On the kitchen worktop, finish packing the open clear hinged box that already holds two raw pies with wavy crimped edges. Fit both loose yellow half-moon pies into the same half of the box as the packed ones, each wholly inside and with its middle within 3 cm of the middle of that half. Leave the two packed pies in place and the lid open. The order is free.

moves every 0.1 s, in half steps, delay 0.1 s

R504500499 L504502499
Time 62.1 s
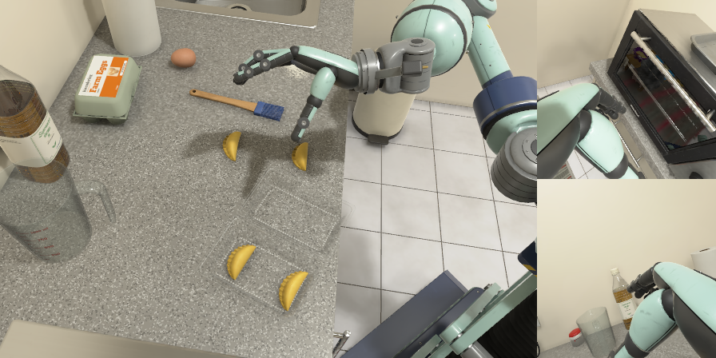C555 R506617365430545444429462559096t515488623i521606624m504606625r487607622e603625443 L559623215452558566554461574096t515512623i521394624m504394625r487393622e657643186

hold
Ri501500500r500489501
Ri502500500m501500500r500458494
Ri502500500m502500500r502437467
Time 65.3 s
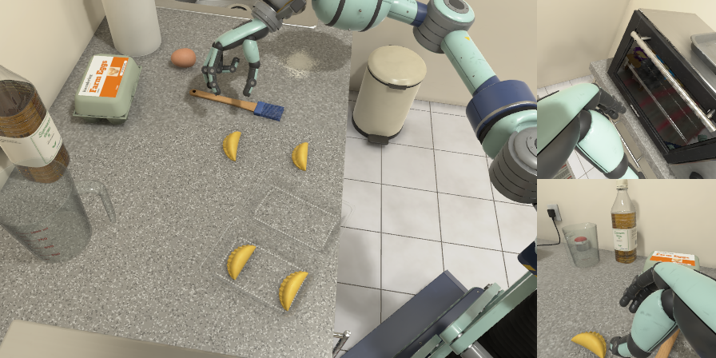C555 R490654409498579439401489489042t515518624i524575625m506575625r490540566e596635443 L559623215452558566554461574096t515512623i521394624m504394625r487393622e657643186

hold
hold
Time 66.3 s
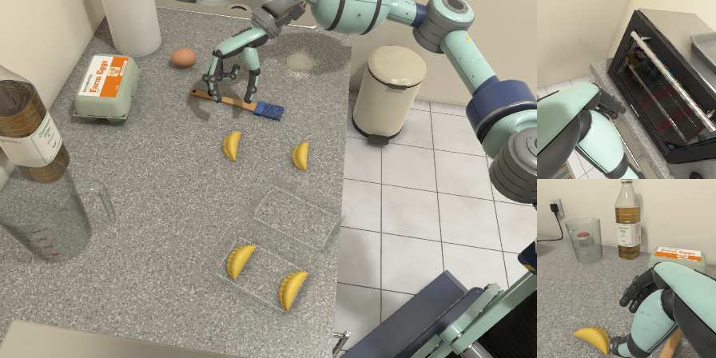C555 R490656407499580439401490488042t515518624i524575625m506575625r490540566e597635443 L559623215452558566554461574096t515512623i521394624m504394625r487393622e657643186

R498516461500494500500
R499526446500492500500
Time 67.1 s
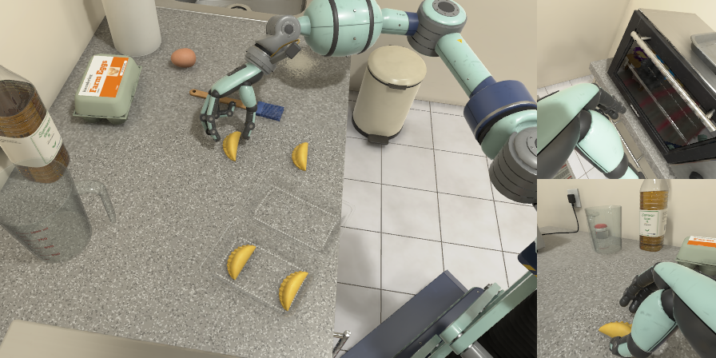C555 R490668391504579439402490480042t515518624i524575625m506575625r490540566e594637443 L559623215452558566554461574096t515512623i521394624m504394625r487393622e657643186

R506522491
R505512496
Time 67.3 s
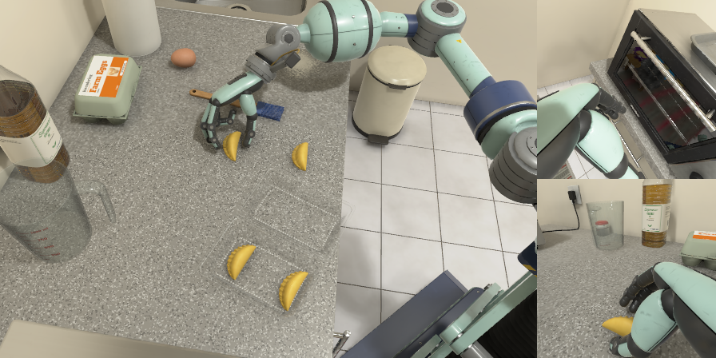C555 R490671390504579439402490481042t515518624i524575625m506575625r490540566e594637443 L559623215452558566554461574096t515512623i521394624m504394625r487393622e657643186

hold
hold
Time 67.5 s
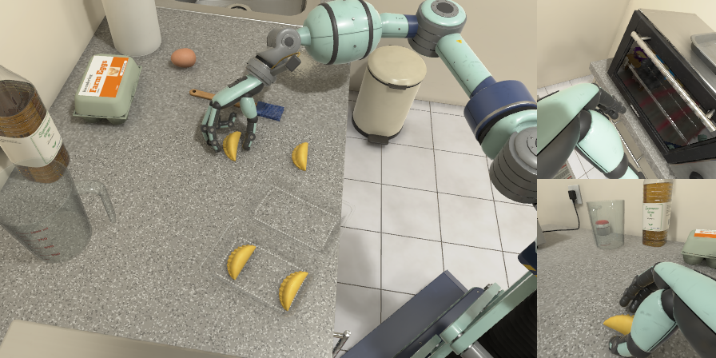C555 R490671390503579439402489481042t516519624i524575625m506576625r490540566e594637443 L559623215452558566554461574096t515512623i521394624m504394625r487393622e657643186

R503502498t498501500i500498500m500498500
R503500498t498505500i500495500m500495500
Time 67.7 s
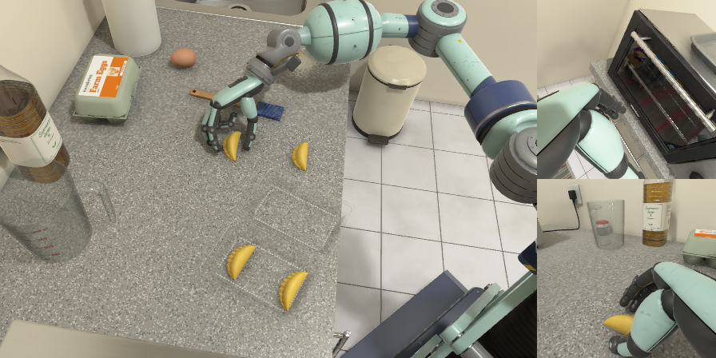C555 R490671390504579439402489481042t516519624i524575625m506576625r490540566e594637443 L559623215452558566554461574096t515512623i521394624m504394625r487393622e657643186

Rt499508500i500492500m500491500
Rt499511500i500490500m500490500
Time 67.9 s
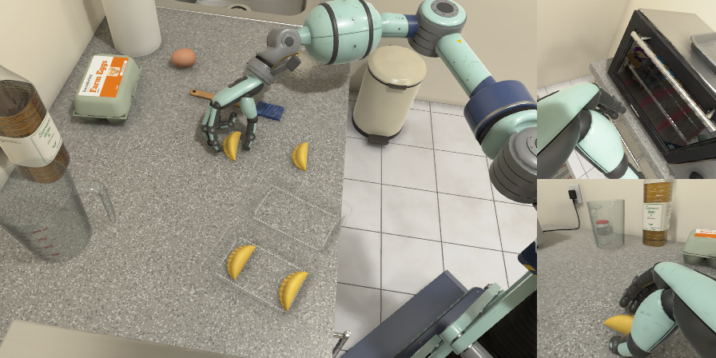C555 R490671390504579439402490481036t516521624i524572625m506573625r490540566e594637443 L559623215452558566554461574096t515512623i521394624m504394625r487393622e657643186

Rt500504500i500495500m500495500
Rt500503500i500495500m500494500
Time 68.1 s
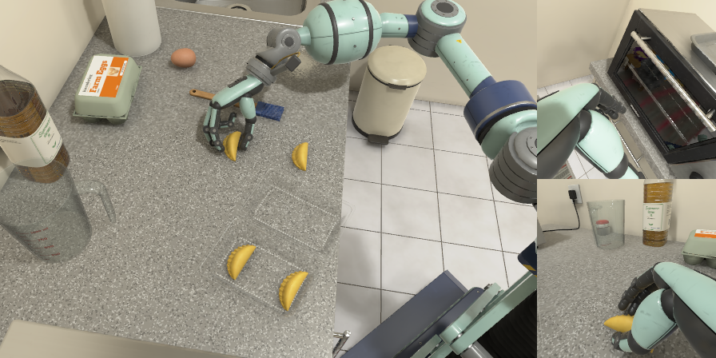C555 R490671390504579439402490481024t515528624i524565625m507567626r490540566e594637443 L559623215452558566554461574096t515512623i521394624m504394625r487393622e657643186

Ri500499500m500498500
R504498499t500504499i500498499m500497499r500500498
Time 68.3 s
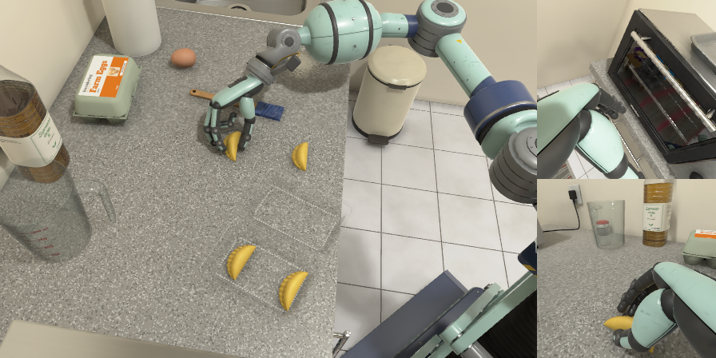C555 R490671390503579439402489481022t515528624i524564625m507566626r490540566e594637443 L559623215452558566554461574096t515512623i521394624m504394625r487393622e657643186

R504488499500504500500t500504499i500498499m499497499r500500497
R505474496500510500500r500500497
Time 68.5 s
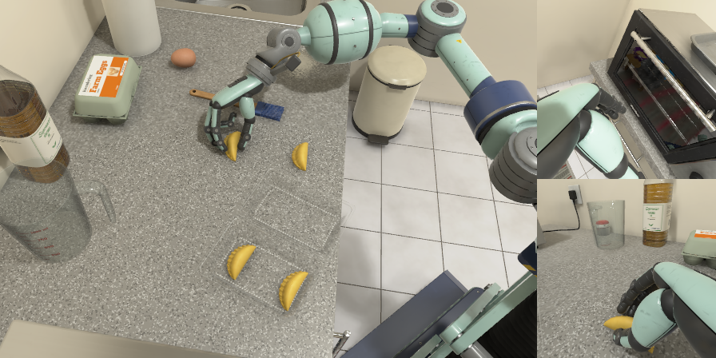C555 R490670390504579439402490481019t515530624i524563625m507565625r490540565e594637443 L559623215452558566554461574096t515512623i521394624m504394625r487393622e657643186

R507460492500518500500r500500497
R510454490500524500500
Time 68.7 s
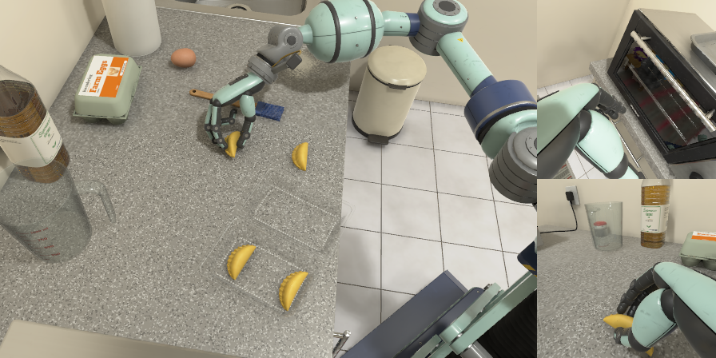C555 R490667389501579439402490485017t515531624i524562625m506565625r490540563e596634443 L559623215452558566554461574096t515512623i521394624m504394625r487393622e657643186

R512454486500526500500r500501498
R512460483500524503500m500498499
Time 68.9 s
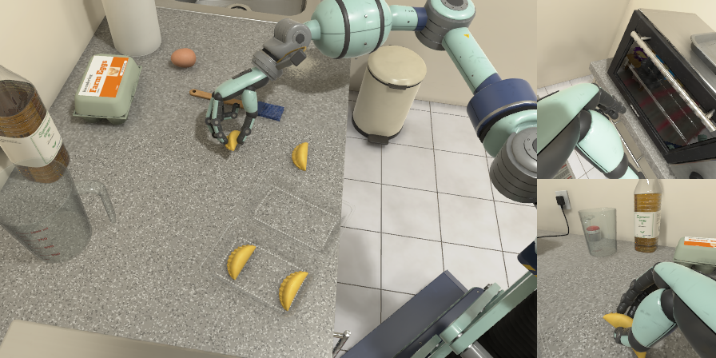C555 R491663388495579439401490495017t515531624i524561624m506564625r490540562e599629443 L559623215452558566554461574096t515512623i521394624m504394625r487393622e657643186

R507476487
R505490494500504500500
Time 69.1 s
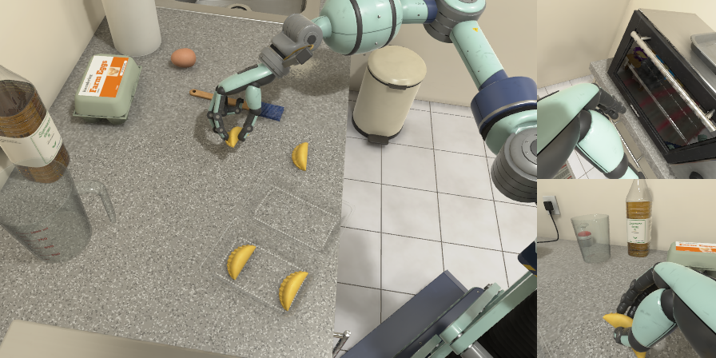C555 R492659387490580440401489503017t515531624i524561624m506564625r490541561e600626443 L559623215452558566554461574096t515512623i521394624m504394625r487393622e657643186

hold
hold
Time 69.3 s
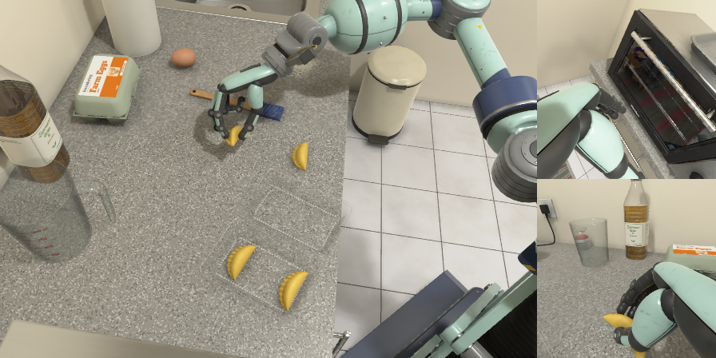C555 R492658386490580440401490504017t515531624i524561624m506564625r490541561e600626443 L559623215452558566554461574096t515512623i521394624m504394625r487393622e657643186

R508490481500500503500
R514480462
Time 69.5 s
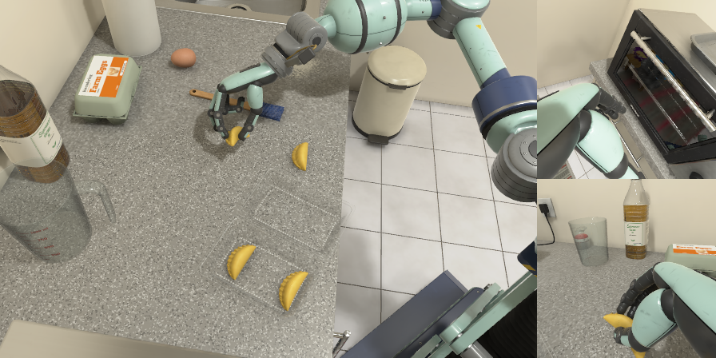C555 R492658386490580440401490504017t515531624i524561624m506564625r490541561e600626443 L559623215452558566554461574096t515512623i521394624m504394625r487393622e657643186

R519478443501500504500
R521480429499500506500
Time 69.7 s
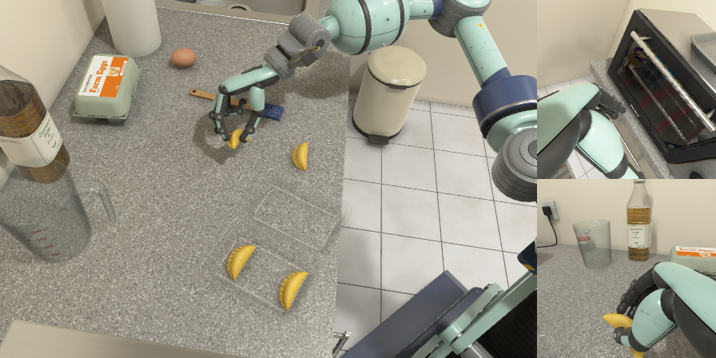C555 R493656381489579440401489504017t515531624i524561624m506564625r490541561e600623442 L559623215452558566554461574096t515512623i521394624m504394625r487393622e657643186

R526484415498498507500t500502500
R528488408499498508500e473484491
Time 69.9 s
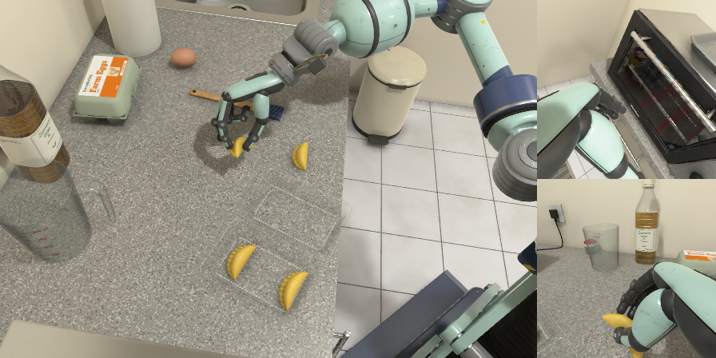C555 R494654375487579440401487504017t515531624i524561624m506564625r490541561e600621442 L559623215452558566554461574096t515512623i521394624m504394625r487393622e657643186

R529494407e461492489
R527498411499500506500e454506490
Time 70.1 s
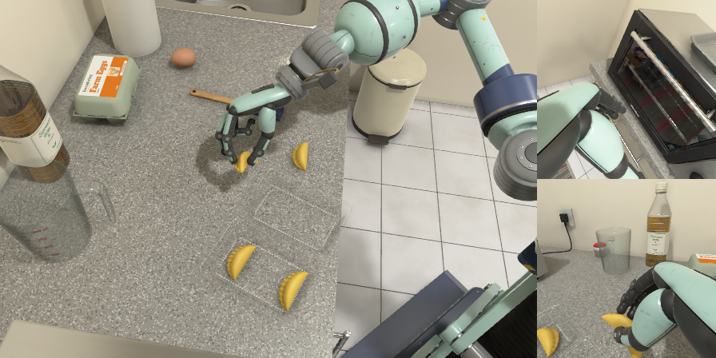C555 R498653364485579440401484504016t515532624i524561624m506564625r490541561e597618440 L559623215452558566554461574096t515512623i521394624m504394625r487393622e657643186

R525502418499500506500i500499501m500498500
R523504425499498506500
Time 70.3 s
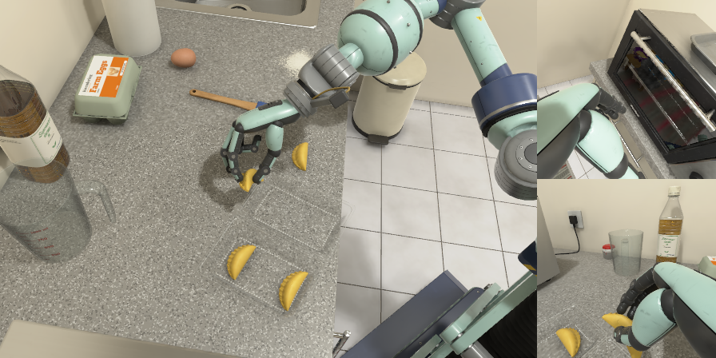C555 R500653354483579441402482504016t515532624i524561625m506564625r490541561e592619440 L559623215452558566554461574096t515512623i521394624m504394625r487393622e657643186

R519504435499498506500t500502500
R517506444t500503499i499498499m500498499
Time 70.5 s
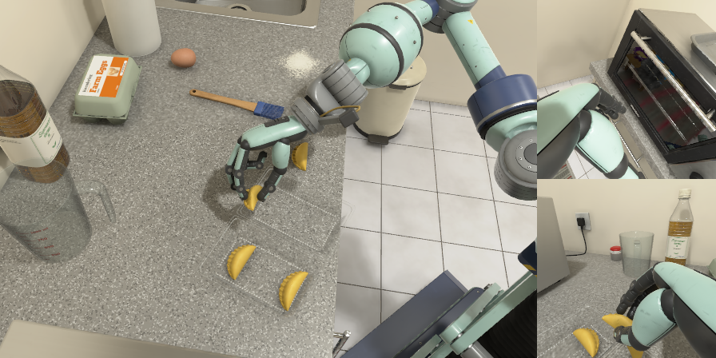C555 R502653347482578440402480503015t515532624i524561625m506563625r490541561e588622439 L559623215452558566554461574096t515512623i521394624m504394625r487393622e657643186

R518508454500500503500
R515508463500500503500t500501500i500499500m500498500
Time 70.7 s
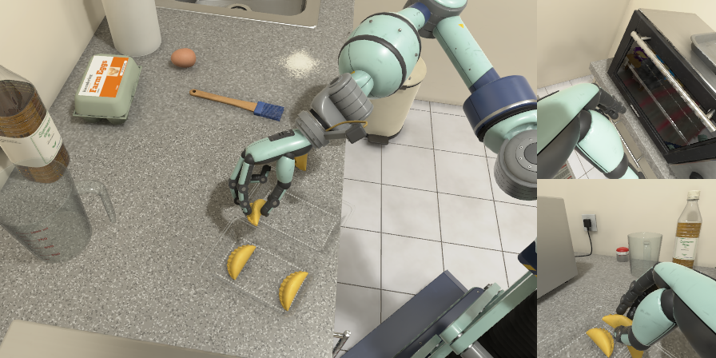C555 R503653341481578440402479504014t515532624i523560625m506563625r490541561e584624438 L559623215452558566554461574096t515512623i521394624m504394625r487393622e657643186

R509506478t500501500r500500501
Rt500502500i500499500m500498500
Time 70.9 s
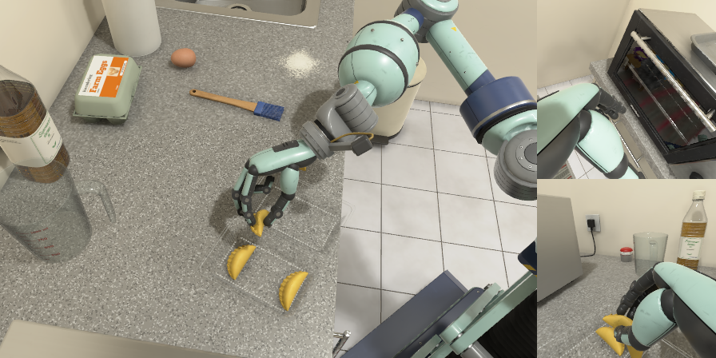C555 R504654339480578440403478504014t515532624i523560625m506562625r490541561e582625437 L559623215452558566554461574096t515512623i521394624m504394625r487393622e657643186

hold
Rt500502500
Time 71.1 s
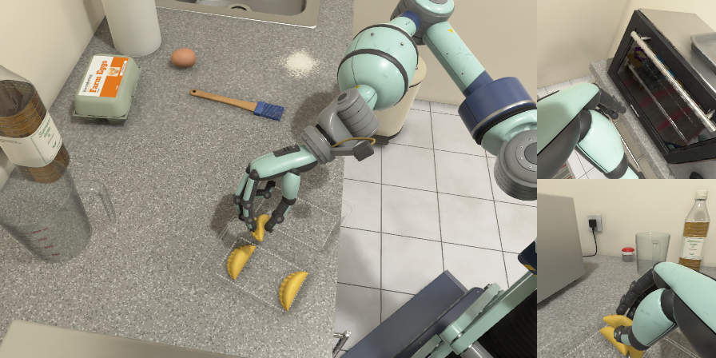C555 R504654338480578440403478504014t515532624i523559625m506562625r490541562e581625437 L559623215452558566554461574096t515512623i521394624m504394625r487393622e657643186

Rt500501500
Rr500499501
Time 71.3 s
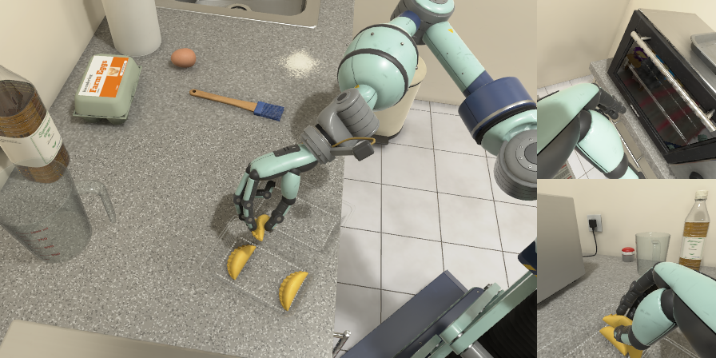C555 R504654338480578440403478504013t515532624i523559625m506562625r490541562e581625437 L559623215452558566554461574096t515512623i521394624m504394625r487393622e657643186

R503502500r500499502
hold
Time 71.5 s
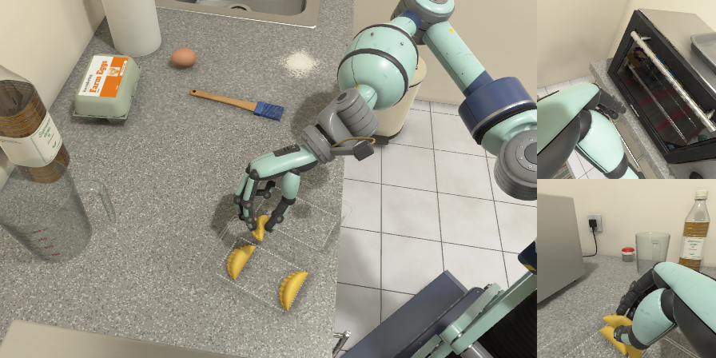C555 R504655338480578440403478504014t515532624i523559625m506562625r490541562e581625437 L559623215452558566554461574096t515512623i521394624m504394625r487393622e657643186

hold
Rt500501500r500500501
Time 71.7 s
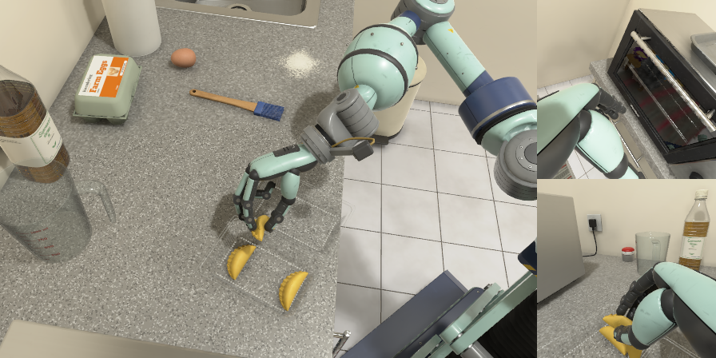C555 R504655338480578440403478504014t515532624i523559625m506562625r490540564e582625437 L559623215452558566554461574096t515512623i521394624m504394625r487393622e657643186

hold
hold
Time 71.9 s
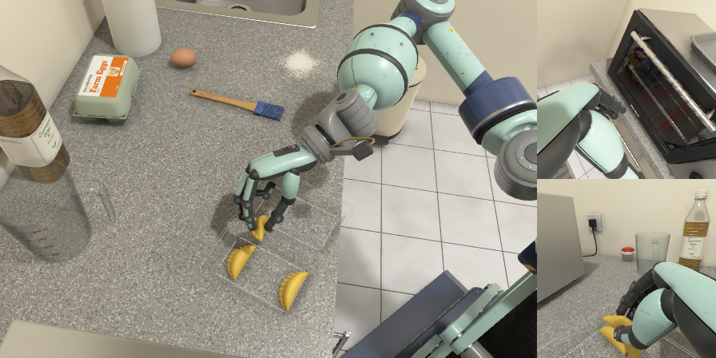C555 R504655338480578440403478504014t515532625i523559625m506562625r490540564e582625437 L559623215452558566554461574096t515512623i521394624m504394625r487393622e657643186

hold
R505506481501498504500
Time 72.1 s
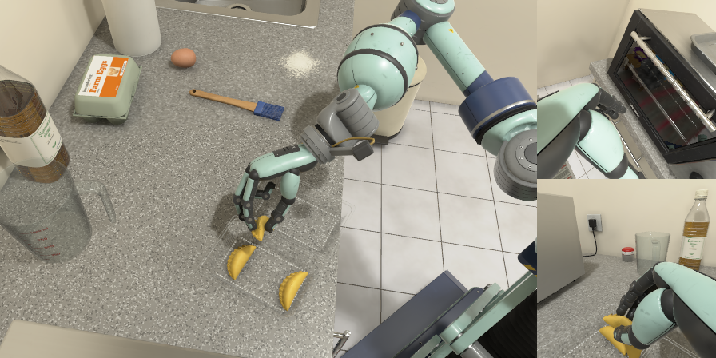C555 R504655338480578440403478504014t515532625i523559625m506561625r490540564e582625437 L559623215452558566554461574096t515512623i521394624m504394625r487393622e657643186

R508512461499496508500
R508522451499492511500
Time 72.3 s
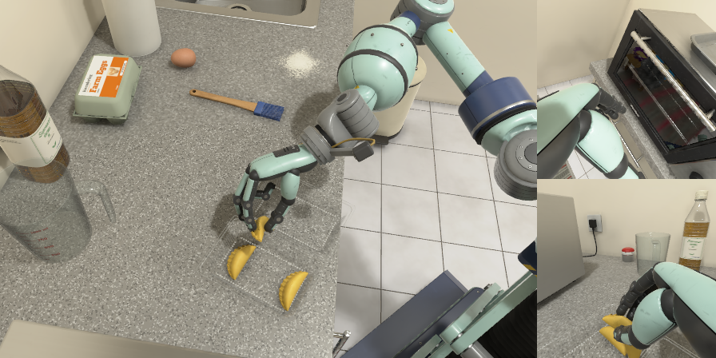C555 R505656335479577440403476503014t515532625i523559625m506561625r490540564e578627436 L559623215452558566554461574096t515512623i521394624m504394625r487393622e657643186

R506532455500492513500
R505540464501494512500
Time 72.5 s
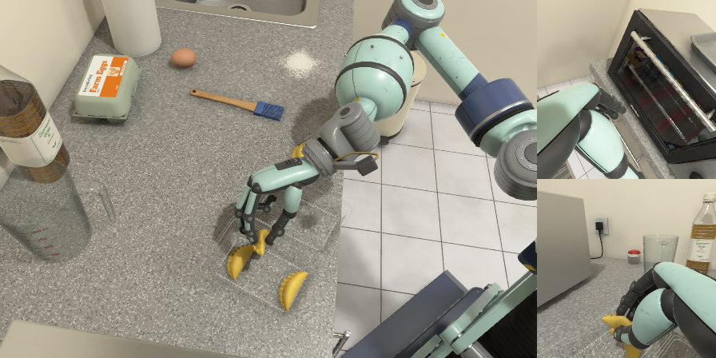C555 R505658330477576439404472500014t515532625i523559625m506561625r490540564e575630434 L559623215452558566554461574096t515512623i521394624m504394625r487393622e657643186

R502542476500494510500
R500538487
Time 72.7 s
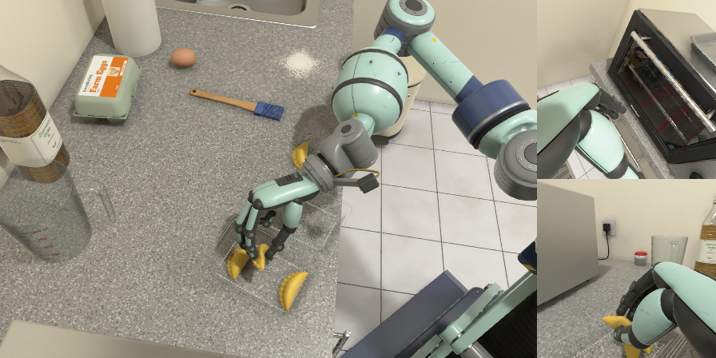C555 R505661327476576439405468498014t515532625i523559625m506561625r490540564e573631433 L559623215452558566554461574096t515512623i521394624m504394625r487393622e657643186

R499534496
R500526500
